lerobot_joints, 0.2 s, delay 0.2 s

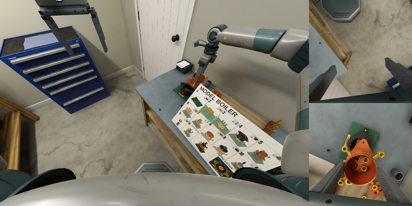R joints 99 40 -106 80 -82 81 -12, 703 -313 191, 0 0 -100, 77 -64 0, 84. L joints 128 45 -107 99 -63 97 -119, 568 275 442, 0 0 -100, -16 99 0, 128. Torso joints 742. Base. Camera 132 -1 658, 59 0 -81, 0 -100 0
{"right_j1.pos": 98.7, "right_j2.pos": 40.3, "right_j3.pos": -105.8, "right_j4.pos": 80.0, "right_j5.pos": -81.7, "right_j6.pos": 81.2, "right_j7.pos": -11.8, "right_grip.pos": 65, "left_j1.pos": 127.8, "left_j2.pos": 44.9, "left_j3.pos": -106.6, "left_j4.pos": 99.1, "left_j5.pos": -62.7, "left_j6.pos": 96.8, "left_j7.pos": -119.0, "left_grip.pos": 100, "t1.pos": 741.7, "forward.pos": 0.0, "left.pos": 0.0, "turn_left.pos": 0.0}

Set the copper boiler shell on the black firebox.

{"right_j1.pos": 96.5, "right_j2.pos": 34.7, "right_j3.pos": -106.8, "right_j4.pos": 76.0, "right_j5.pos": -81.6, "right_j6.pos": 78.6, "right_j7.pos": 3.7, "right_grip.pos": 61, "left_j1.pos": 127.7, "left_j2.pos": 45.1, "left_j3.pos": -106.6, "left_j4.pos": 99.6, "left_j5.pos": -62.8, "left_j6.pos": 96.5, "left_j7.pos": -118.7, "left_grip.pos": 100, "t1.pos": 744.1, "forward.pos": 0.1, "left.pos": 0.0, "turn_left.pos": 0.0}
